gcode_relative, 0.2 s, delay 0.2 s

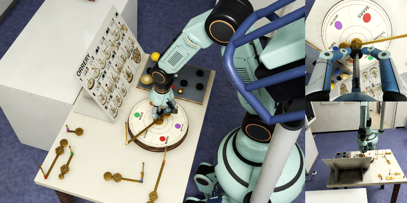R 335 -42 109, 0 0 -100, 92 39 0, 29, tips 0 -23 146, 20 12 146, -19 11 145. Base. Camera 113 698 1265, 19 -54 -82, -92 -38 4

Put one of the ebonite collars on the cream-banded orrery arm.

G91 G1 X0.7 Y0.0 Z-1.9
M100 (thumb) 0.0 -4.9 1.9
M100 (index) 7.0 4.3 3.0
M100 (middle) -7.1 4.1 3.0
